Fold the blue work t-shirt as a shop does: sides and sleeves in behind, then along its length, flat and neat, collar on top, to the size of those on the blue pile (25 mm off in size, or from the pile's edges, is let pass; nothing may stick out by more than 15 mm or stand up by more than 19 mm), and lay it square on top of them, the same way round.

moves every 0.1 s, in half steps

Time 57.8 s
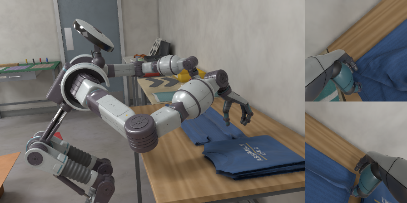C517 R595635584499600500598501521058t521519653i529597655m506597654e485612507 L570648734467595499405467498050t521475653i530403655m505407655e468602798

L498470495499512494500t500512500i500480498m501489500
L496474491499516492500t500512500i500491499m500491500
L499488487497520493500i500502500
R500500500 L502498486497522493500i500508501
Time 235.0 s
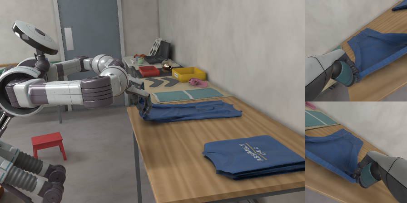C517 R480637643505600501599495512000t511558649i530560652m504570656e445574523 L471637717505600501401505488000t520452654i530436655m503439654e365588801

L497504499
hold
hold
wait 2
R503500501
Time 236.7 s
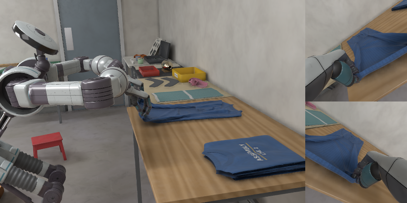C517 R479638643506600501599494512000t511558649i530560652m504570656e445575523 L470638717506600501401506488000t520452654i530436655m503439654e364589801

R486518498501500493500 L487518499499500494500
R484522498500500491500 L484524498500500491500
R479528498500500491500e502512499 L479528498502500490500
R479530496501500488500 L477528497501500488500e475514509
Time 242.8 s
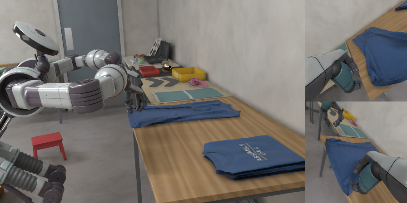C517 R470633644499600498570502571030t521533653i530584654m506583654e436574511 L463627736503600500401503488030t521467653i530417655m506417654e347585806

R502506505499468503500 L506494534501500502500
R501506506498468501500 L505494535
R502508505496466502500e503500501 L505494535
R501510506496466502500e506498508 L507494536
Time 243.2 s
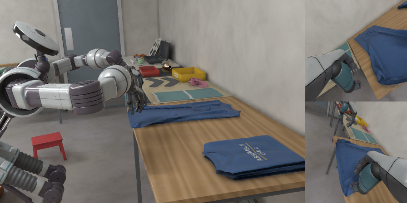C517 R470634645499600495550505586030t521533653i530584654m506583654e437576511 L464625743502600500401502488030t521467653i530417655m506417654e343585807

R502510505498468501500 L507494536
R502514505498468501500 L506494534499500503500
R502514505496466502500 L506496534
R501514506496466502500 L506494534
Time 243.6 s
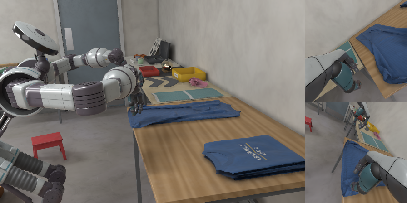C517 R471637646499600493527507596030t521533653i530584654m506583654e438577513 L466624751501600500401501488030t521467653i530417655m506417654e341585807

R501514506496466502500 L507494536
R501516506498468501500e513510514 L507492536
R502516505498468501500e514506518 L506494534501500502500e491494500
R502516504496470502500 L506496532
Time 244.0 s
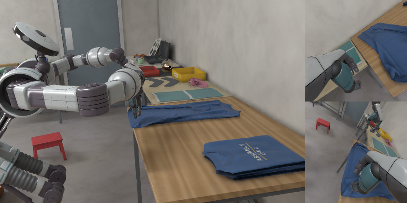C517 R471640647501600491503509600030t521533653i530584654m506583654e441580517 L467623759500600500401500488030t521467653i530417655m506417654e339585808

R502512505496472502500 L506492528
R499516503496478502500 L503500521
R502508504500486500500 L503498516
R501504502500492500500 L502498510
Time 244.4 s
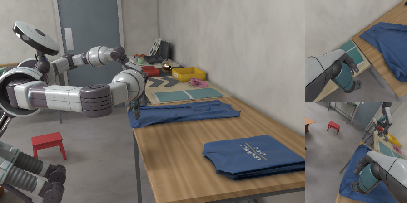C517 R471643648501599490488510599030t521533653i530584654m506583654e443582520 L468622763500600500401500488030t521467653i530417655m506417654e338584808

hold
hold
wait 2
R499502498500496500500
R499504498500494500500
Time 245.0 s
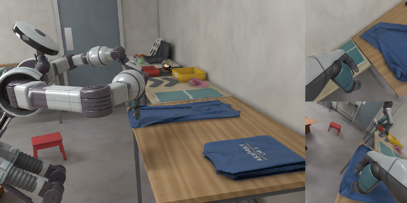C517 R471643648502599490487510599030t521533653i530584654m506583654e444582521 L468622763500600500401500488030t521467653i530417655m506417654e338584808

R501506497500492500500
R501510497500490500500
R501514497500490500500
R501516497500490500500
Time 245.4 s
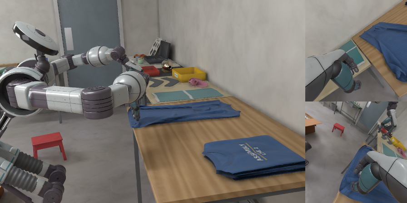C517 R471645647502599490480510597030t521533653i530584654m506583654e444584521 L468622763500600500401500488030t521467653i530417655m506417654e338584808

R501518497500490500500
R500520500500490500500e505504507
R500520500498492501500
R502516499498494501500
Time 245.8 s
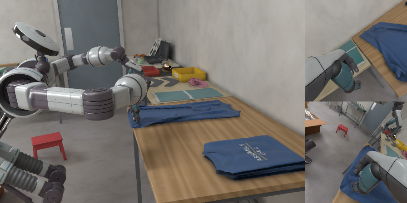C517 R471649647503599490473510596030t521533653i530584654m506583654e445586522 L468622763500600500401500488030t521467653i530417655m506417654e338585808

R502514499500496500500
hold
hold
hold
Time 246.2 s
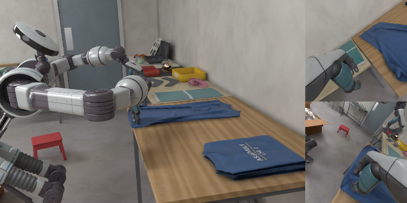C517 R471651647503599490471510595030t521533653i530584654m506583654e445587522 L468622763500600500401500488030t521467653i530417655m506417654e338585808

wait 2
R499502503t500501500i500499500m500498500
Rt500504500i500496500m500495500
R500500504
R500500504t500504500i500496500m500495500
